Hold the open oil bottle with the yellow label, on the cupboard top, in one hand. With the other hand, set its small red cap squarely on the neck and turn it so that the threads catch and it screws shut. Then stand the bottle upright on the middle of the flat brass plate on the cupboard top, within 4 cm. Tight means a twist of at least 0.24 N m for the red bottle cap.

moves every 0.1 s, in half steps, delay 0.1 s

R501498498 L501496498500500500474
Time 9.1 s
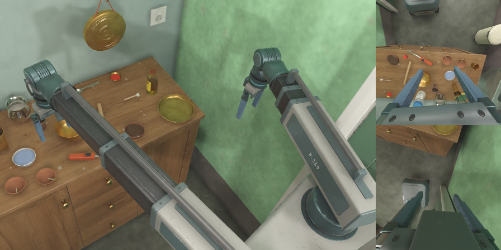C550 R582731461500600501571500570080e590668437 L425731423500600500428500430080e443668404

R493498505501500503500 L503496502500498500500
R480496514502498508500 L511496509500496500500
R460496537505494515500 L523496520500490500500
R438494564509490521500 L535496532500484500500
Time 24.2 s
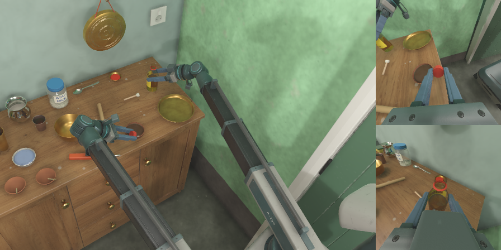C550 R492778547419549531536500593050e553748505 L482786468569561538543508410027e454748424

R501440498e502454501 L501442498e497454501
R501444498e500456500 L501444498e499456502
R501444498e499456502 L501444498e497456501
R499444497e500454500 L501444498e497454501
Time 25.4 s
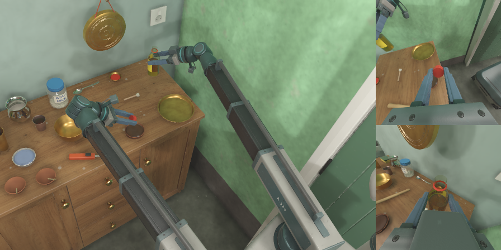C550 R492755547419550531536500593050e553723505 L482763469569562538543508410027e454723424

hold
R500500484499496497500 L500496496497498498500
R500508468498490492500 L498496496493494496500
R496522435496482486500 L496496495486486492500
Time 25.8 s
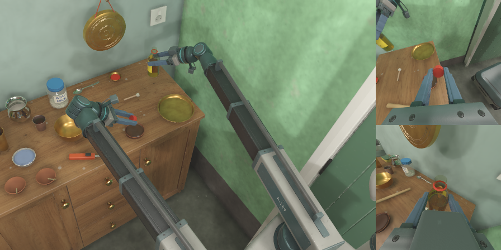C550 R492756546419551529534500594050e553723505 L482763468569562538544506410027e454723424

R492534410494476478500 L494496494479480488500
R491538396493472475500 L495496493476478486500
R492538394495470476500 L494496494476478486500
R494536398496470475500 L494496494477478487500
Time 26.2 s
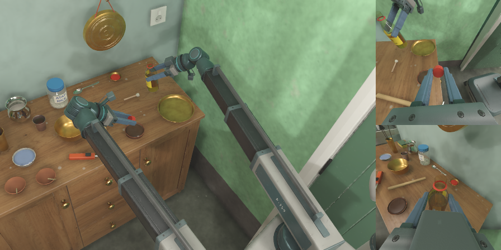C550 R491764527424564513517500599050e550723498 L481763468569562538556488418027e453723423

R493534399498472476500 L494496494477478487500
R497532401499472474500 L494496494476478489500
R496532403501470475500 L494496494475480488500
R498530407503470474500 L494496494476480486500
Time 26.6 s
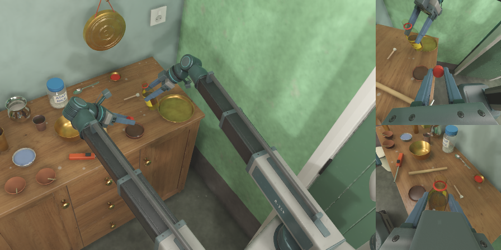C550 R490772506436577497496500600050e544723488 L480763467569562538566469431027e452723422

R498526411503472474500 L494496494477478487500
R500524415503472474500 L494496494476478489500
R502522420505470475500 L494496494475478488500
R501520427507470476500 L494496494476478486500
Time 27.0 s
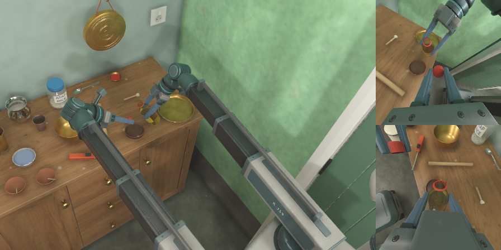C550 R489778488453587488475500597050e535723476 L478763466569562538572452449027e451723422

R500518431508472477500 L494496494477478487500
R501514445508476482500 L494496494481480489500
R502508460506482485500 L496496495483484490500
R502504473504488489500 L498496496488488493500
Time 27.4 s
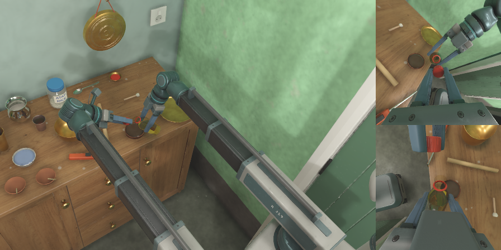C550 R490783475469594486456499590050e526723466 L477763465568562538573439469027e450723421

R500500484502492492500 L499498497490492497500
R501498491 L501500498
L506500501499500502500
L508504502500500504500
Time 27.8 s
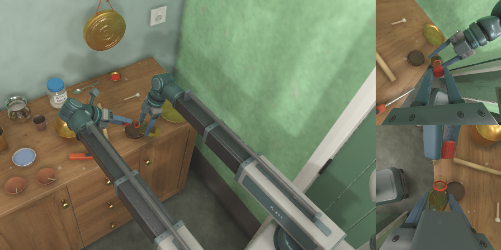C550 R490784472474596486452500588050e523723463 L476763465568563538573435477027e450723421

L510508503498500508500
L511510504496502507500
L511508504496502507500
L510506503499500506500
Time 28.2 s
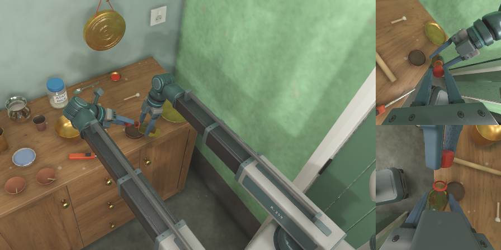C550 R490784472474596486452500588050e523723462 L478766466565567536575438477027e453723423

L507502500500500504500
hold
hold
hold
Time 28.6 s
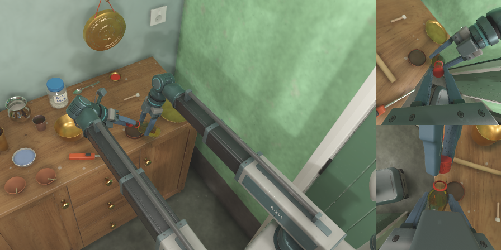C550 R490784472474596486452500588050e523723463 L480767467564569535577440478027e455723424

L501496498
hold
hold
hold
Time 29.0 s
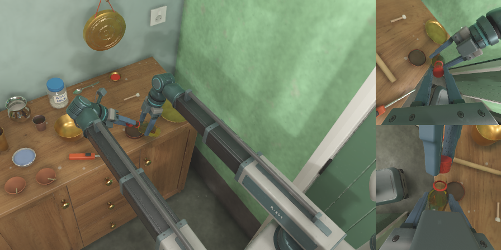C550 R490784472474596486452500588050e523723463 L480767467564569535577440478027e455723424

L504498500
L507500504499502502500
L509502505498502503500
L510502506
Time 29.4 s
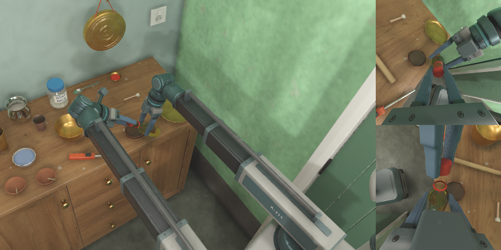C550 R490784472474596486452500588050e523723463 L480767467563569534577441478027e456723424

L511500504501502503500
L508500502501502503500
L504498500
hold
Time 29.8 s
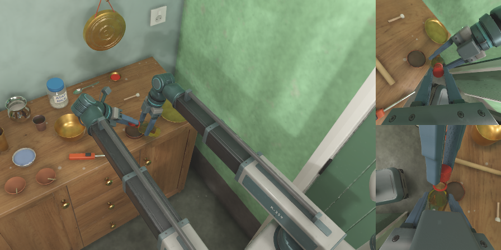C550 R490784472474596486452500588050e523723463 L482768469562571534578442477027e458723426

hold
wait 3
L504496498
L505498499499500502500
L504502500498500503500
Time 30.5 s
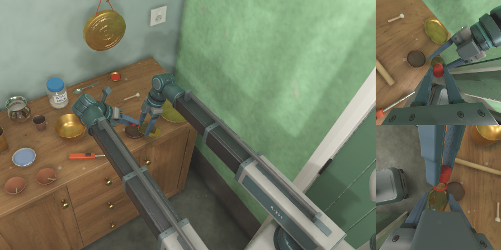C550 R490784472474596486452500588050e523723463 L482768469562571533578442477027e458723426

L504502500500500504500
L506502501500500504500
hold
L503498499
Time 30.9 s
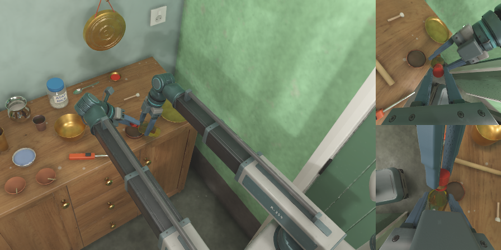C550 R490784472474596486452500588050e523723463 L483770469560573533580444477027e460723427

hold
hold
hold
L503500499499502502500
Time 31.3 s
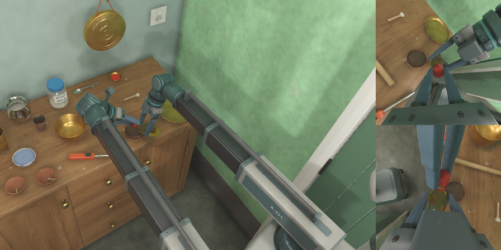C550 R490784472474596486452500588050e523723463 L484770469560573533580445478027e460723427

L504502500500502504500
L506502501500500504500
L506502501500500504500
hold
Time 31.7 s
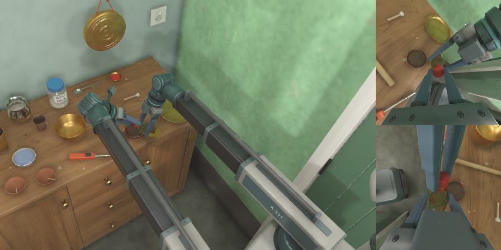C550 R490784472474596486452500588050e523723463 L484771470558575532581446477027e462723428

L502502501500504504500
L503502499512518511500
L503502499527536518500
L503500499544558528500
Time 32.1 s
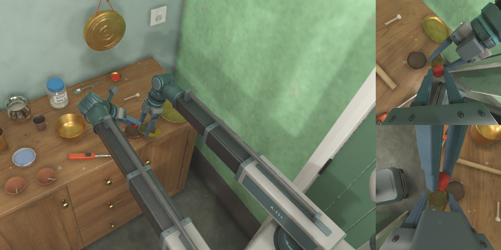C550 R490784473474596486452500588050e523723463 L484771470558575532581451467027e462723428

L503500499556576535500
L503500499563586539500
L503500499566588538500
L503500499566588538500
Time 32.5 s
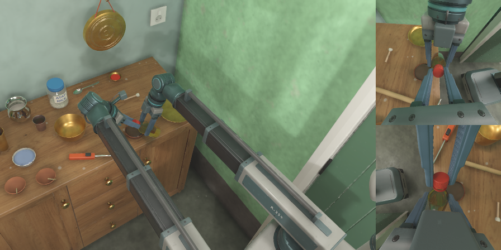C550 R490784472474596486452500588050e523723462 L484771470558575532555493417027e462723428

L504500498566588538500
L504500498566588538500
L504500498566588538500
L504500498566588538500
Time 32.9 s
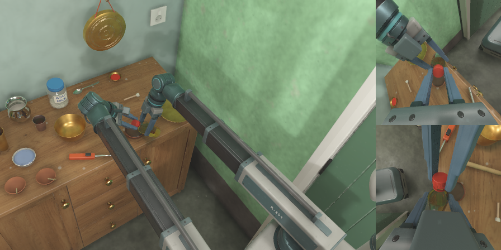C550 R490784472474596486452500588050e523723462 L484771470558575532492544410027e462723428

L504500498566588538500
L502500497566588538500
L502500497566588538500
L502500497563588539500
